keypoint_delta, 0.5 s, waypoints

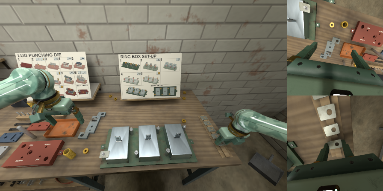R 423 540 235, -1 100 0, 100 1 5, 41. L -337 372 252, -1 100 -1, -100 -1 -6, 110. Base. Camera 570, 0 65 76, 100 0 0

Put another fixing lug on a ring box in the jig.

R477394503510500501490500500 L500500500 B500500500
